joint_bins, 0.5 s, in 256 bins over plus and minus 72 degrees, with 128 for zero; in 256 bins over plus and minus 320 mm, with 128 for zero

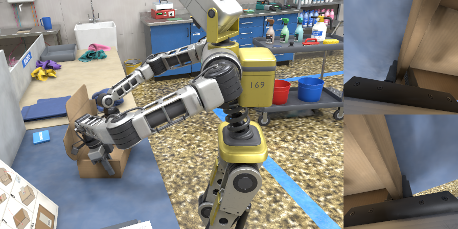R joints 72 20 -99 63 93 -82 40, 462 -133 19, -29 -1 -96, 5 -100 -1, 9. L joints 69 21 -90 66 90 -86 47, 450 107 35, -32 -4 -95, 5 -100 3, 19. Torso joints 461. Base. Camera 88 1034 703, 12 -90 -42, -99 -11 -5

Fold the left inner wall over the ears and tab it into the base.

128 128 128 128 128 128 128 16 126 124 125 120 131 131 123 18 128 128 128 128
